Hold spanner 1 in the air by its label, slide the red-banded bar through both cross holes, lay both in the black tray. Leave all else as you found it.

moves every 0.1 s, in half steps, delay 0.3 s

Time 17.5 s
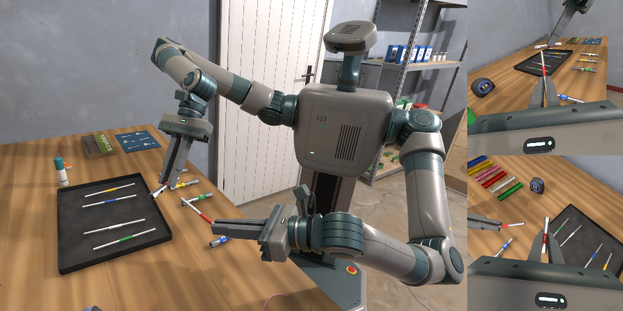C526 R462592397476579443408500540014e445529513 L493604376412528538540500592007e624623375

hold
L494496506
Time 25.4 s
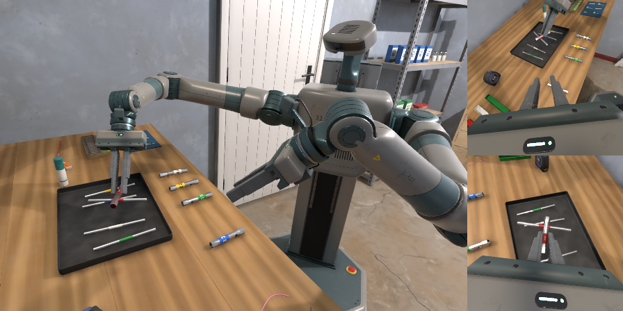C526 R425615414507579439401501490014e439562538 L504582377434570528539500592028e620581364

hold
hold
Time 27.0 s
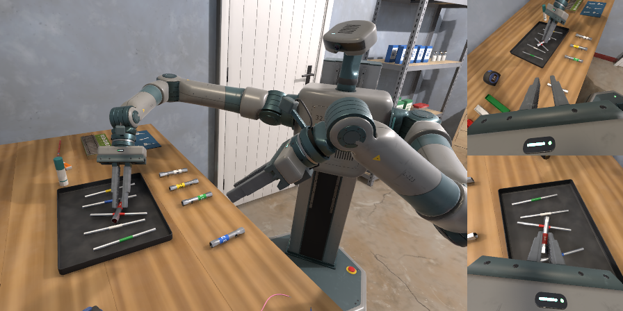C526 R425623414507579439401500489014e439563538 L504582376434570528539500592028e620581364

R502488504
R502472508
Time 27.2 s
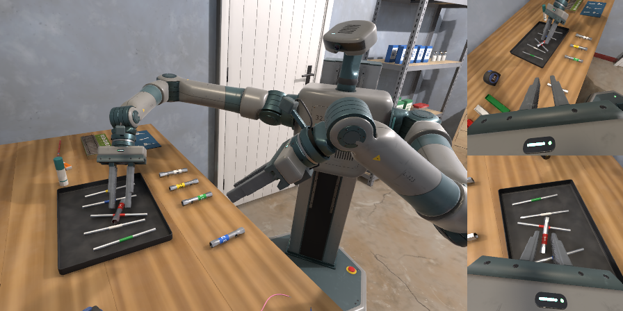C526 R425623414507579439401500489032e439563538 L504582376434570528539500592028e620581364

R502448516
R499428530
R499414546
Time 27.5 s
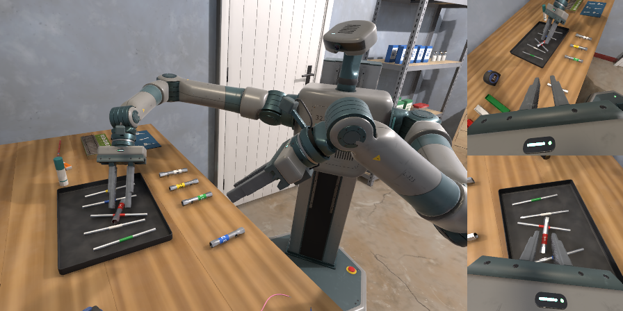C526 R425622414507579439401500489032e439563539 L504582376434570528539500592028e620581364

R496410564
R496416572
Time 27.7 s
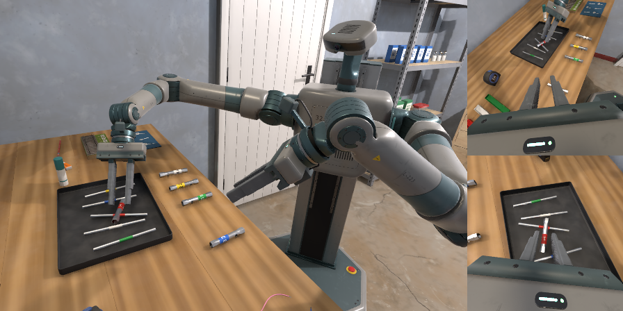C526 R425618415507579439401500489032e440564541 L504582376434570528539500592028e620581364

R494424572
R497438562
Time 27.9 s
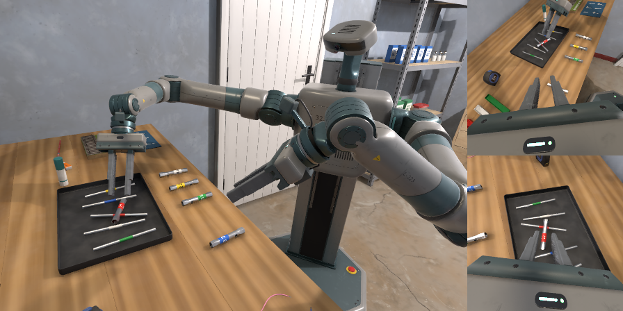C526 R425611419507579439401500489032e441568544 L504582376434570528539500592028e620581364

R497452548
R499470532
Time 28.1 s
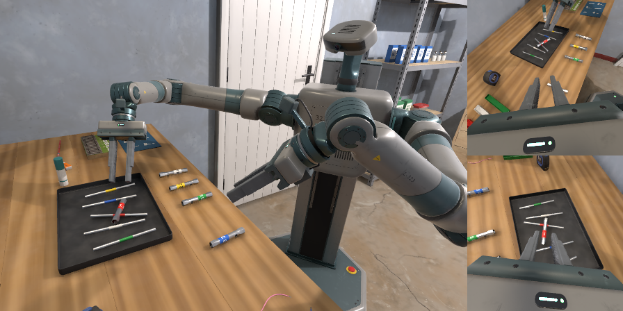C526 R424604426507579438401500489032e442572548 L504582377434570528539500592028e620581364

R500482516
hold
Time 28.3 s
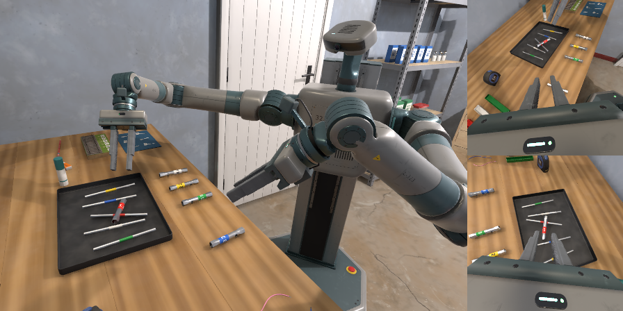C526 R423598431507578438401500489032e442575549 L504582377434570528539500592028e620581364

hold
R504498502
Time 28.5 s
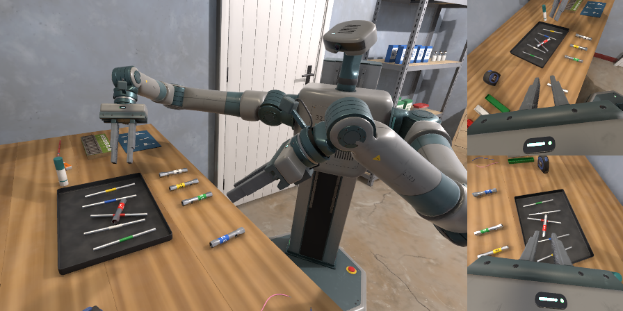C526 R423596433507579439401500489032e442576550 L504582376434570528539500592028e620581364

hold
hold
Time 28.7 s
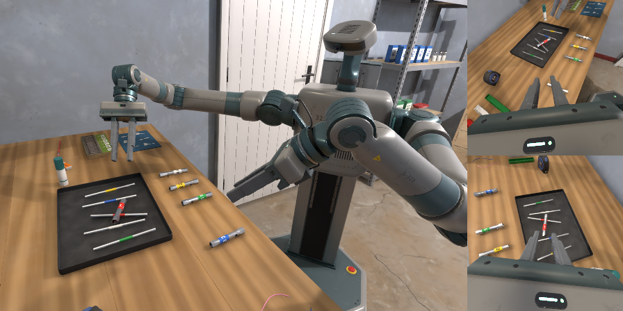C526 R423596434507579439401500489032e442576550 L504582376434570528539500592028e620581364

hold
hold
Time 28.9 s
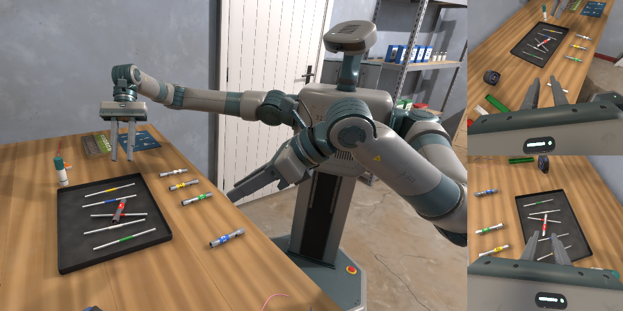C526 R423596434507579439401500489032e442576550 L504582376434570528539500592028e620581364

hold
hold
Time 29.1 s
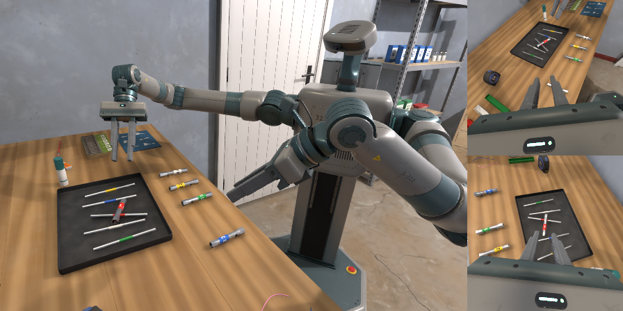C526 R423596434507579439401500489032e442576550 L504582376434570528539500592028e620581364

hold
hold
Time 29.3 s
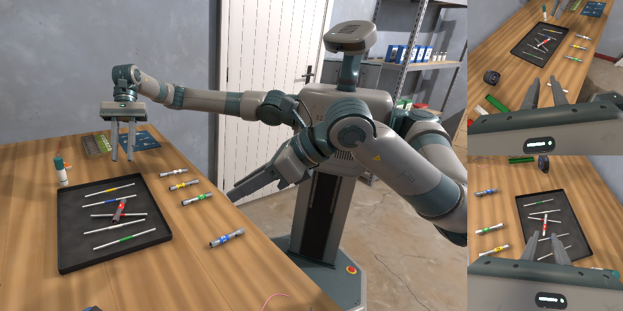C526 R423596434507579439401500489032e442576550 L504582376434570528539500592028e620581364

hold
hold
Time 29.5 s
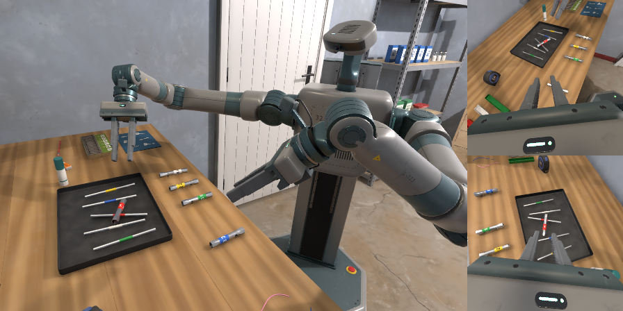C526 R423596434507579439401500489032e442576550 L504582376434570528539500592028e620581364

done
